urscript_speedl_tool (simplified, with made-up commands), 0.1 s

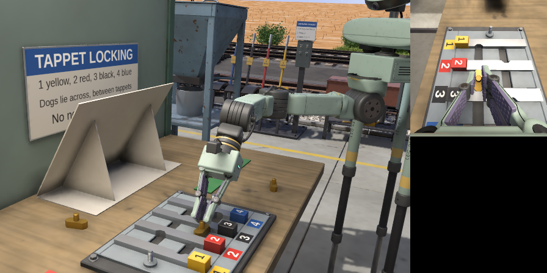R 18 391 759, -28 75 -60, -91 0 42, 11. Base. Camera 453, 2 28 96, 100 -5 0

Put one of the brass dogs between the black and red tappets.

speedl(in_tool([-0.014, 0.000, 0.015, 0.00, 0.00, 0.00]), a=5)
rq_move(255)
set_base([0.000, 0.000, 0.00])
